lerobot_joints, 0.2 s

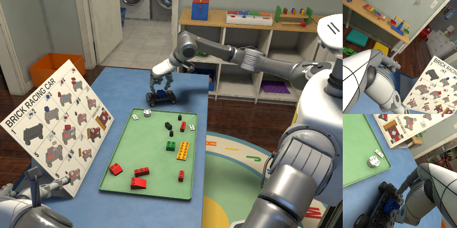R joints 62 47 -39 87 -117 72 169, 717 -152 835, 20 -20 -96, 67 74 -1, 25, tips 14 22 134, 16 79 136, 7 47 80, -11 44 71. L joints 10 61 45 85 -95 85 -127, 537 578 995, 47 -79 -40, -77 -59 26, 104, tips 9 10 133, 25 -112 135, 6 -113 135, -11 -113 131. Torso joints 521. Camera 88 778 1459, 43 -71 -56, -85 -53 2
{"right_j1.pos": 62.0, "right_j2.pos": 47.4, "right_j3.pos": -38.6, "right_j4.pos": 86.6, "right_j5.pos": -116.5, "right_j6.pos": 71.9, "right_j7.pos": 169.3, "right_grip.pos": 24, "right_thumb_x.pos": 13.9, "right_thumb_y.pos": 22.0, "right_thumb_z.pos": 134.0, "right_index_x.pos": 16.5, "right_index_y.pos": 79.5, "right_index_z.pos": 135.7, "right_middle_x.pos": 7.0, "right_middle_y.pos": 46.5, "right_middle_z.pos": 79.6, "right_ring_x.pos": -10.8, "right_ring_y.pos": 43.7, "right_ring_z.pos": 71.3, "left_j1.pos": 9.7, "left_j2.pos": 60.5, "left_j3.pos": 45.0, "left_j4.pos": 85.4, "left_j5.pos": -94.7, "left_j6.pos": 84.6, "left_j7.pos": -126.6, "left_grip.pos": 100, "left_thumb_x.pos": 8.8, "left_thumb_y.pos": 9.9, "left_thumb_z.pos": 133.1, "left_index_x.pos": 24.9, "left_index_y.pos": -112.5, "left_index_z.pos": 134.8, "left_middle_x.pos": 6.5, "left_middle_y.pos": -112.6, "left_middle_z.pos": 135.3, "left_ring_x.pos": -11.4, "left_ring_y.pos": -113.2, "left_ring_z.pos": 131.3, "t1.pos": 521.2}

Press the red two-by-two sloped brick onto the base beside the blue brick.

{"right_j1.pos": 63.8, "right_j2.pos": 42.3, "right_j3.pos": -38.2, "right_j4.pos": 83.5, "right_j5.pos": -111.4, "right_j6.pos": 74.1, "right_j7.pos": 168.8, "right_grip.pos": 24, "right_thumb_x.pos": 14.2, "right_thumb_y.pos": 22.0, "right_thumb_z.pos": 134.0, "right_index_x.pos": 17.2, "right_index_y.pos": 80.1, "right_index_z.pos": 135.8, "right_middle_x.pos": 7.0, "right_middle_y.pos": 47.5, "right_middle_z.pos": 79.0, "right_ring_x.pos": -10.8, "right_ring_y.pos": 43.5, "right_ring_z.pos": 71.0, "left_j1.pos": 9.8, "left_j2.pos": 60.5, "left_j3.pos": 45.0, "left_j4.pos": 85.3, "left_j5.pos": -94.7, "left_j6.pos": 84.6, "left_j7.pos": -126.7, "left_grip.pos": 100, "left_thumb_x.pos": 8.8, "left_thumb_y.pos": 9.9, "left_thumb_z.pos": 133.1, "left_index_x.pos": 24.9, "left_index_y.pos": -112.5, "left_index_z.pos": 134.8, "left_middle_x.pos": 6.5, "left_middle_y.pos": -112.5, "left_middle_z.pos": 135.3, "left_ring_x.pos": -11.4, "left_ring_y.pos": -113.2, "left_ring_z.pos": 131.3, "t1.pos": 521.1}
